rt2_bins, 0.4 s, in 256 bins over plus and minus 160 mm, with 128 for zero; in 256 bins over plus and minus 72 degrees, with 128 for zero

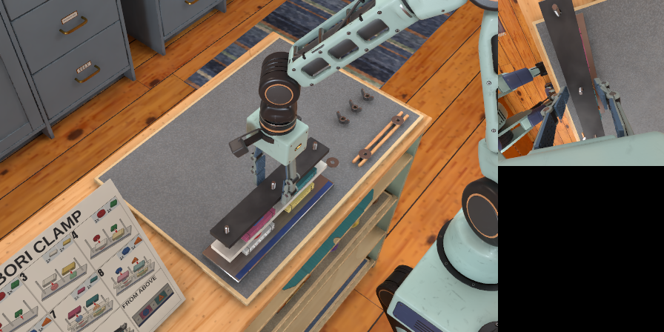R 409 102 137, 0 0 -100, 100 0 0, 59. Base. Camera -1 648 1064, 40 -47 -79, -75 -66 0

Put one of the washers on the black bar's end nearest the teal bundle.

0 128 104 159 127 139 102 145 128 128 128
